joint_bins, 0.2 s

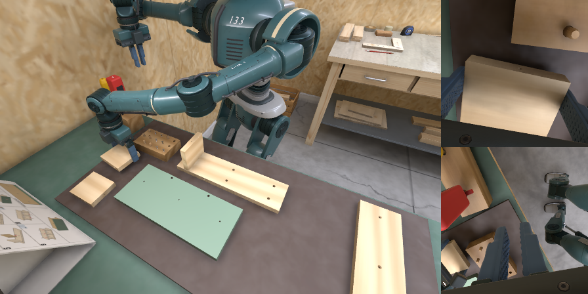R joints 94 59 -73 125 -77 106 148, 350 -226 1105, 0 -1 -100, -99 -17 0, 14. L joints 79 -4 -94 49 -97 81 -108, 543 -40 893, 1 1 -100, -31 95 0, 100. Torso joints 438. Base. Camera 583 600 1429, -42 -58 -70, -80 60 -2

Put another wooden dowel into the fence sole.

128 128 128 128 128 128 128 33 132 129 130 132 130 132 130 199 128 128 128 128
